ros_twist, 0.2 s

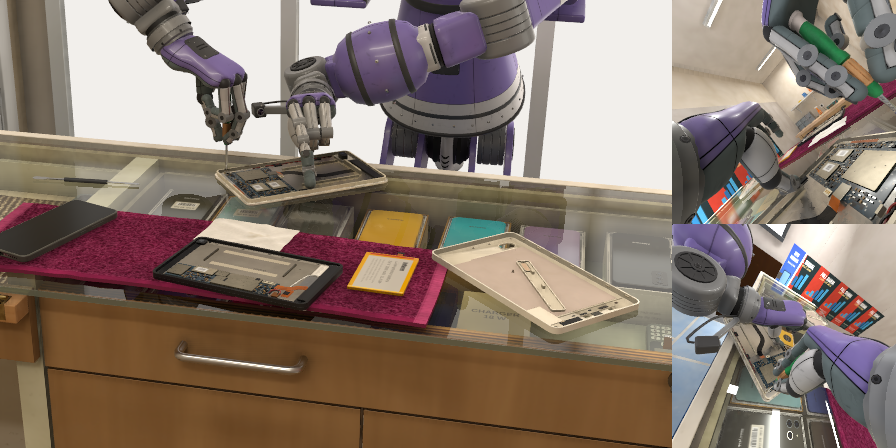R 593 -241 65, 0 11 -99, 29 95 11, 4, tips 15 35 125, 25 54 127, 7 54 126, -10 40 66. L 645 -115 46, 72 25 -64, -65 -9 -76, 45, tips 13 -7 124, 15 -90 124, 7 -44 74, -10 -40 66. Camera 1964 187 538, -90 -18 -39, -20 98 2

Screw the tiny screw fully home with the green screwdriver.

right_twist: {linear: {x: -0.003, y: -0.002, z: -0.001}, angular: {x: 0.03, y: -0.02, z: -1.65}}
right_gripper: {position: 0.000}
right_thumb: {thumb_x: 0.005, thumb_y: 0.035, thumb_z: -0.011}
right_index: {index_x: -0.003, index_y: -0.013, index_z: -0.007}
right_middle: {middle_x: 0.000, middle_y: -0.010, middle_z: -0.008}
right_ring: {ring_x: 0.000, ring_y: -0.002, ring_z: -0.014}
left_twist: {linear: {x: 0.002, y: 0.004, z: 0.000}, angular: {x: 0.00, y: 0.00, z: 0.00}}
left_gripper: {position: 0.050}
left_thumb: {thumb_x: 0.000, thumb_y: 0.006, thumb_z: 0.000}
left_index: {index_x: 0.000, index_y: 0.000, index_z: 0.000}
left_middle: {middle_x: 0.000, middle_y: 0.000, middle_z: 0.000}
left_ring: {ring_x: 0.000, ring_y: 0.000, ring_z: 0.000}
